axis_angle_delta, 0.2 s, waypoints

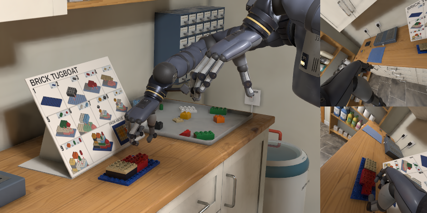R 546 -172 61, 1 0 -100, 82 57 1, 22, tips 16 21 110, 16 72 110, 6 44 71, -10 40 63, -21 39 57. L 461 282 329, 0 0 -100, -100 0 0, 96, tips 15 12 123, 21 -106 124, 4 -106 125, -13 -107 122, -28 -104 102. Camera 800 1292 589, -20 -94 -27, -98 20 2

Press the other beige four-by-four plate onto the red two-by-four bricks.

right position: -3.3 -4.5 -0.1; rotation: 0.00 0.03 -1.00 10.0; gripper: 2.9; thumb: 0.0 -0.5 -0.2; index: 0.0 0.6 -0.1; middle: 0.0 0.0 0.3; ring: 0.0 0.0 0.3; little: 0.0 0.0 0.3
left position: 0.0 0.1 0.0
